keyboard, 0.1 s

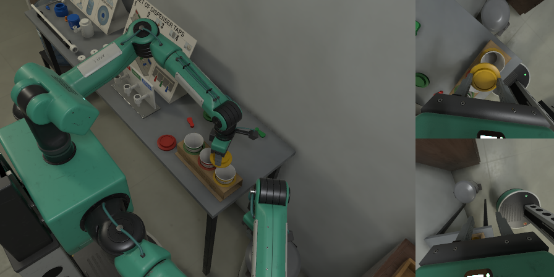R 182 989 439, 0 100 1, -78 0 -62, 51. L 88 1039 727, 0 100 1, -37 1 -93, 56. Base. Camera 1189, 3 79 61, 100 -4 0

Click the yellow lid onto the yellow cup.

L> d7 f2 s9 x1
